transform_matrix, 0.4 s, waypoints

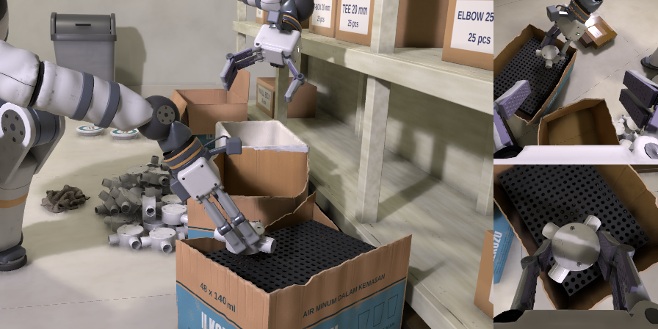R 629 142 218, 45 36 -82, 64 -77 1, 63. L 536 322 415, 3 -73 -69, -97 -17 14, 120. Camera 1083 -551 584, -52 80 -29, 84 55 2
right matrix: 0.625 0.636 0.453 0.629 0.524 -0.772 0.361 0.142 0.579 0.012 -0.815 0.218; gripper: 0.063
left matrix: 0.221 -0.975 0.026 0.536 -0.667 -0.171 -0.725 0.322 0.712 0.143 -0.688 0.415; gripper: 0.120

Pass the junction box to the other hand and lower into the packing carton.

right matrix: 0.629 0.638 0.445 0.602 0.277 -0.718 0.639 0.150 0.727 -0.279 -0.628 0.272; gripper: 0.058
left matrix: 0.117 -0.993 0.032 0.521 -0.562 -0.093 -0.822 0.299 0.819 0.078 -0.569 0.422
